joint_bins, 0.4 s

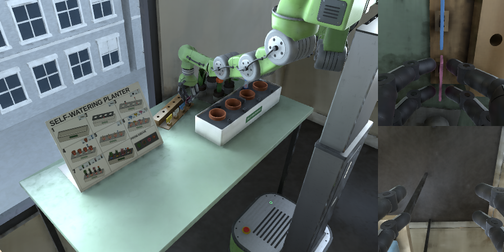R joints 66 -19 82 51 116 152 51, 249 -569 1000, -1 -1 -100, 100 0 -1, 77, tips 18 -46 147, 18 47 147, -18 47 147, -18 -47 147. L joints -14 45 9 31 149 102 -4, 641 52 853, 0 -1 -100, 97 23 0, 11, tips 18 13 147, 18 -14 146, -18 -14 147, -18 13 147. Torso joints 773. Base. Camera -309 1069 1744, 54 -58 -61, -73 -68 0

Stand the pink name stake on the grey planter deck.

128 128 128 128 128 128 128 156 128 128 128 128 128 128 128 128 128 128 128 128 128 128 128 128 128 128 128 1 128 125 128 128 131 128 128 132 128 128 124 128 128 128 128 128
